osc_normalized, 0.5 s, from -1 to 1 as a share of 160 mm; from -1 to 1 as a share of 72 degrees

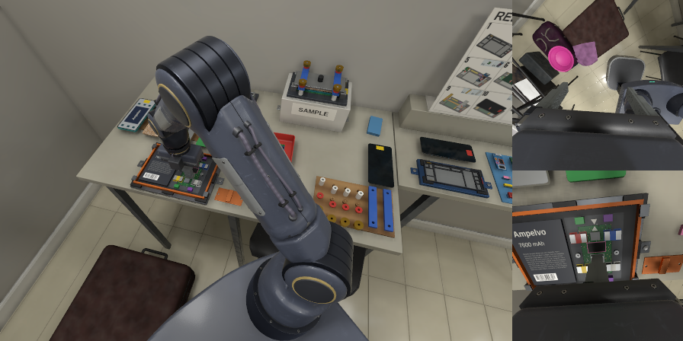R 499 -129 31, 0 0 -100, -77 -64 0, 0. L 274 407 364, 0 0 -100, 0 -100 0, 110. Base. Head -36 56. Camera 27 -41 674, 46 -33 -82, -59 -81 0

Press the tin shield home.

[-0.097, -0.133, 0.204, 0.005, -0.002, 0.000, 0.31, 0.011, 0.000, -0.003, 0.000, 0.000, 0.000, -1.00, 0.000, 0.000, 0.000, 0.000, 0.000]
